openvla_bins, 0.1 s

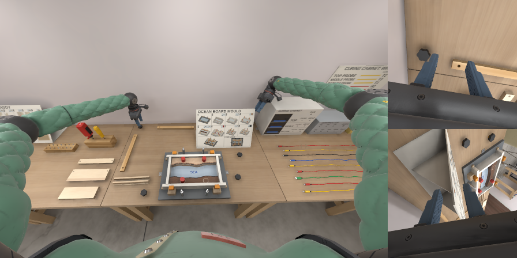R 452 -136 923, -47 84 25, 2 30 -95, 36. L -419 -53 1004, 0 69 72, 0 72 -69, 47. Base. Head 0 46. Camera 832, 0 -69 -72

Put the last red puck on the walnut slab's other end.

129 128 128 128 128 128 83 128 128 128 128 128 128 109 128 128 128 128 128
